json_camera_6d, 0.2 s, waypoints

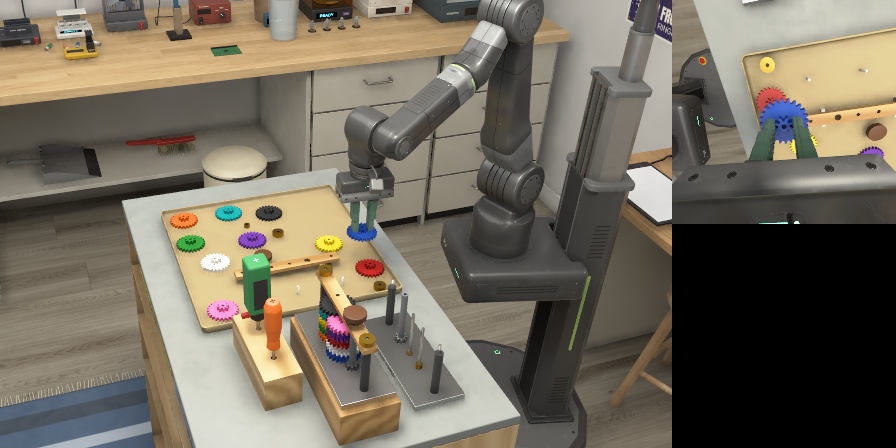R 55 1 1750, -4 83 55, -96 13 -25, 21. Base. Camera 1084, 3 -84 -55
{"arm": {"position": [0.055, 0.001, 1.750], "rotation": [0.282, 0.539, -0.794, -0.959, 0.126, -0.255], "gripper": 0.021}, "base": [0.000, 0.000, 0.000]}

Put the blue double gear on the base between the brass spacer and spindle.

{"arm": {"position": [0.071, 0.021, 1.703], "rotation": [0.240, 0.540, -0.807, -0.970, 0.108, -0.216], "gripper": 0.000}, "base": [0.000, 0.000, 0.000]}
